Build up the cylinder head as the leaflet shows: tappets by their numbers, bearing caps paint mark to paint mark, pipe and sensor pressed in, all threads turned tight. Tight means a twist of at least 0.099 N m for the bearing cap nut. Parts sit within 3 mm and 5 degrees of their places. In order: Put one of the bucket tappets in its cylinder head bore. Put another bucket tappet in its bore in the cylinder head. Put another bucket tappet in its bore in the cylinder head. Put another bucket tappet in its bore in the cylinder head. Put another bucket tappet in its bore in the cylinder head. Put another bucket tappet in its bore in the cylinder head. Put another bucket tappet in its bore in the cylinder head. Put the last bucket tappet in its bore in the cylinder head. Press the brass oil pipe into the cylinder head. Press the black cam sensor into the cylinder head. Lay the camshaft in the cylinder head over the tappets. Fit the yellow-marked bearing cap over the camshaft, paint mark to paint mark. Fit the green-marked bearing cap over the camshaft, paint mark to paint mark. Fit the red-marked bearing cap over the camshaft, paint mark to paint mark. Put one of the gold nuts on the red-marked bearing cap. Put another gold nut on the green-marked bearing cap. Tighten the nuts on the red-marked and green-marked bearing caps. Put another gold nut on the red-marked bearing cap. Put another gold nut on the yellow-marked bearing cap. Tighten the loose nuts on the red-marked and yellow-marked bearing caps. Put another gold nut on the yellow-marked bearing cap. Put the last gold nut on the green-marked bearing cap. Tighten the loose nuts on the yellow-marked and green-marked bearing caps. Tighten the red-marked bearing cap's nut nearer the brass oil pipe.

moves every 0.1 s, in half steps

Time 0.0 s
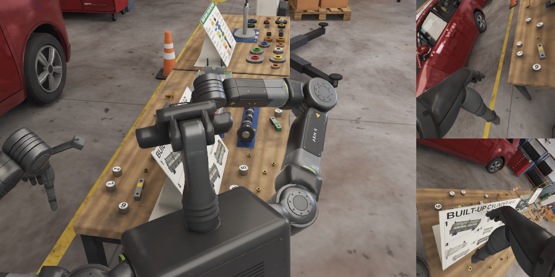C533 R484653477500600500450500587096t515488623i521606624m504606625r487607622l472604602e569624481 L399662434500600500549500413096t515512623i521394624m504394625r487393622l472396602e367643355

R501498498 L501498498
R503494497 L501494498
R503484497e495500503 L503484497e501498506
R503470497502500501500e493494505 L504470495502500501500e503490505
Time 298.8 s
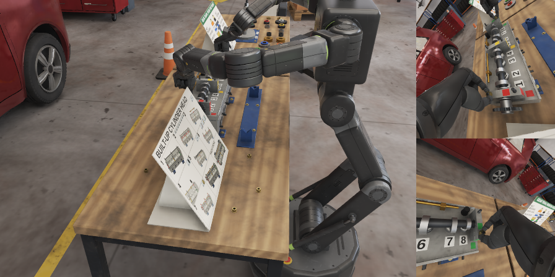C533 R513670675499600500428500570001t514535624i516557626m507545563r490542556l478541551e586602712 L480670582500600500510500400002t516466624i516443625m507455563r490457556l478458551e524608495

R503498500500590497500 L503498500500590500500
R503498500500600497500t505519493r500501499e423512456 L503498500500600500500
R504498498500604497500 L504498498500604500500
R503498497501600498500e432498450 L504498498500600500500
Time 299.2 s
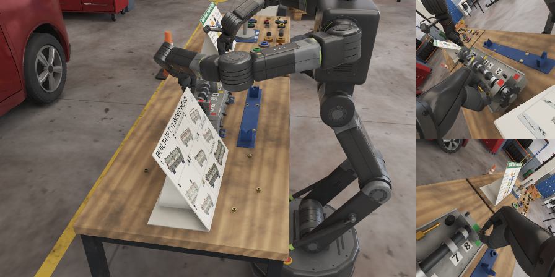C533 R513670675499600500491500600001t514535625i516557626m507545563r490543556l478541551e570605704 L480671582500600501443501418001t516465624i516443625m507455563r490457556l478458551e519614512

R503498497501584498500e447474460 L504498498499584502500
R503496497500558497500e464470468 L504496498499558502500e494484577
R504496498500528497500 L504496498499528502500
hold
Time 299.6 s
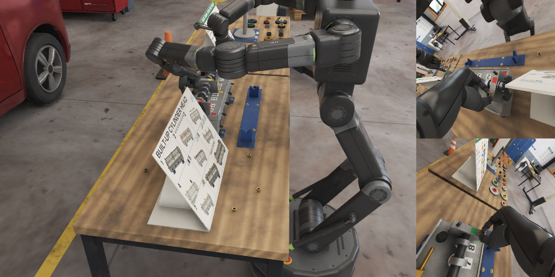C533 R513670674500600500534500594001t514535625i516557626m507545563r490543556l478541551e563601697 L480670582501600502413501450002t516466624i516443625m507455563r490457556l478458551e517612527

R503500497500502500500
hold
hold
R501498498498498499500t503511497i502490496e497492497 L501498498497498500500t500490497i501508497
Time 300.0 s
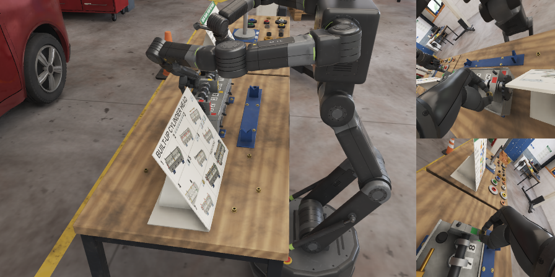C533 R514670674500600500535500594001t515535624i516557626m507545563r490543556l478541551e563601697 L481670582500600501413501450002t516466624i516443625m507455563r490457556l478458551e517612527

R501498498500488500500t500501500i500499500 L501500498499488502500t500499500i500501500
R501498498500452500500t500499500i500501500 L501500498500454500500t500501500i500499500
R503498500500416500500t500498500i500501500e536464529 L500500497500416500500t500502500i500499500
R503498500500400500500t500498500i500501500 L501498496500398500500t500502500i500498500
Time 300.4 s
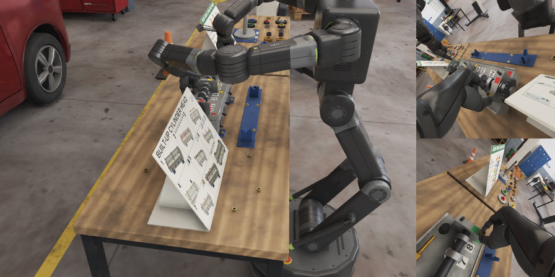C533 R513671675500600500502500600005t515532625i516559626m507545563r490543556l478541551e566597700 L480671582500600499434500425005t516468624i516441626m507455563r490457556l478458551e518613516

R501496498500398500500t500498500i500502500 L501496496502396501500t500502500
R501498498500402500500t500497499i499506499m500500502r500499502l500499502 L503498497502402501500i500499499e522486410
R501496498499408502500t500498499m500500504r500498506l500498505 L501496498502406501500t501500500e518462430
R503498500500418503500t500500499i499503499m500499504r500499505l500499504 L501498498502416501500t500499500
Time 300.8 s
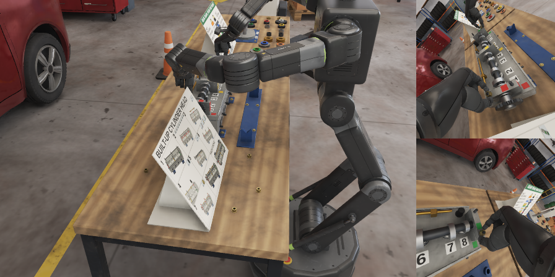C533 R513671674501600500435501576010t515529624i515564626m507545565r490542558l478540553e581595710 L480671581500600499500499400007t516470624i516440625m507455563r490457556l478458551e523609497

R500496500500428503500t500501500i500499500m499499507r500499503 L500496500502428501500e509448473
R500498500500434500500m499500504r500500502l500500502 L501500498502434501500i499498501m500502503r500502504l501502503
R500496500499436502500m500501504r500500502 L503498497502436501500t499500500m500501504r500501503l500501503e506474489
R501496498499436502500m500500502r500500502 L504496498501436498500m500501507r500502507l500501504
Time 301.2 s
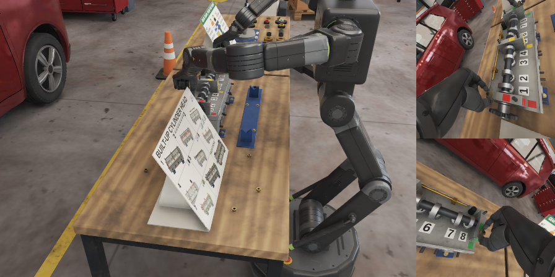C533 R513670674500600500406500534009t515530624i516564626m506544571r490541562l478540556e593596715 L480671581499600499549500413007t516469624i515437626m507456565r490458559l478459553e524600493

R501498498500436500500m500500502r500500502l501500502e540496511 L503498497501434498500m500500505l500501502
R501498498500436500500m500500502r500500502 L500496500500434500500t500501500r500500504l500500502
R501498498499438502500m500500502r500500502 L500498500502436501500m500500502r500500502l501502503
R500498500499440502500l500500501 L498498499500438503500m499500502r500500502
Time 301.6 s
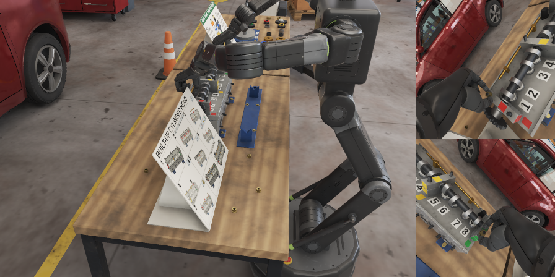C533 R513671674500600500401500487009t515530624i516563626m506544574r490541565l479540558e600595717 L480670581500600500584500445008t515469624i515437626m507456570r490459564l478460556e523600495

R500496500500442500500r500499501 L500498497500442500500m499500502l501501503
R501496498500442500500 L503498497500442500500m500500502r500501501
R503498497500440500500l500499501e494522501 L503498497500440500500m500500502
R501498498502440501500e493538502 L504498498500440500500m500500502
